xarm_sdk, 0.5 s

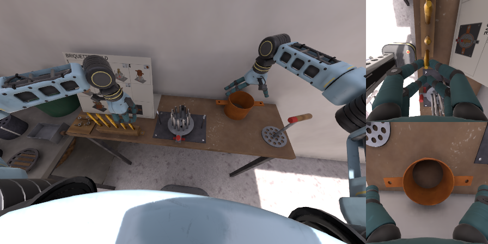R 594 -243 935, 1 0 -100, -7 100 0, 112, tips 19 -91 115, 19 94 113, -19 94 113, -19 -93 114. L 385 268 940, 0 0 -100, 100 1 0, 6, tips 18 10 131, 19 -12 131, -19 -6 130, -19 5 130. Base. Head 7 57. Camera 123 9 1368, 53 6 -84, 12 -99 0
right.set_servo_cartesian([594.2, -243.3, 935.5, 179.9, 0.3, -176.1])
right.set_gripper_position(850)
right.move_thumb(18.6, -91.3, 115.2)
right.move_index(18.6, 93.7, 113.4)
right.move_middle(-18.6, 94.3, 112.9)
right.move_ring(-18.6, -93.3, 113.6)
left.set_servo_cartesian([385.3, 268.1, 939.8, 179.9, 0.1, 90.3])
left.set_gripper_position(48)
left.move_thumb(18.4, 10.1, 130.9)
left.move_index(18.6, -12.5, 130.9)
left.move_middle(-18.6, -5.6, 130.1)
left.move_ring(-18.6, 5.3, 130.0)
base.move(0.0, 0.0, 0.0)
head.move(6.8, 57.4)

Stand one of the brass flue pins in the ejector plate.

right.set_servo_cartesian([594.2, -243.4, 935.4, 179.9, 0.3, -176.1])
right.move_thumb(18.6, -94.1, 112.5)
right.move_middle(-18.6, 93.8, 113.4)
right.move_ring(-18.6, -93.9, 113.2)
left.set_servo_cartesian([389.3, 252.2, 1017.8, 179.9, 0.1, 90.3])
left.set_gripper_position(0)
left.move_thumb(18.4, -1.3, 126.3)
left.move_index(18.6, 5.5, 123.0)
left.move_middle(-18.6, 9.0, 122.3)
left.move_ring(-18.6, -9.3, 122.2)
base.move(0.1, -0.1, 0.0)
